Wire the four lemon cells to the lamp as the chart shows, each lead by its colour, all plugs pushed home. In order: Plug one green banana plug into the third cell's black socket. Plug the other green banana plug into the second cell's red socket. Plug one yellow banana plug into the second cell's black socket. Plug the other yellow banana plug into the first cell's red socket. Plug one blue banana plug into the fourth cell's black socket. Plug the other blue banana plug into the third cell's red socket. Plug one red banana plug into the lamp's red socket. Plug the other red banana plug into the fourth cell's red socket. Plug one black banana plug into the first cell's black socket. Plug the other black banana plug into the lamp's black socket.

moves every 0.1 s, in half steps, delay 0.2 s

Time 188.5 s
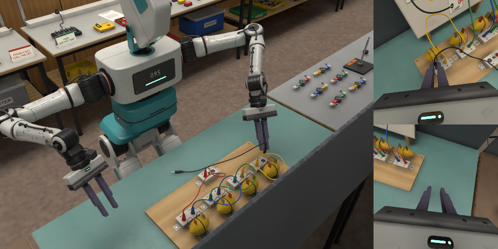C539 R433723419544583465437500422030e339678479 L572738501514582444403500475010e571663610

hold
L500502500
hold
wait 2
L500506500498500499500
L500510500496500499500
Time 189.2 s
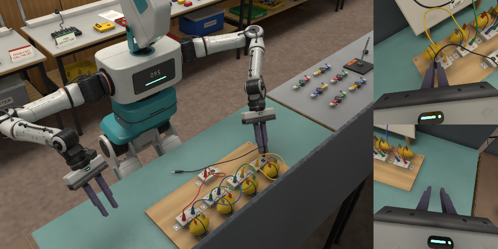C539 R433723419544583465437500422030e339678479 L572740501514582445403500475010e571663610

L500510500
L500510500
L501510498
L500510500
hold
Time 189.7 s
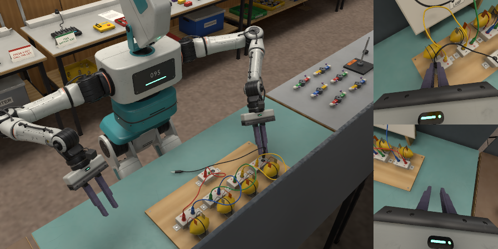C539 R433723419544583465437500422030e339678479 L572743501515581443403500475010e571665610

L500504500
hold
hold
L500512500
L500520500503500500500
L499526502
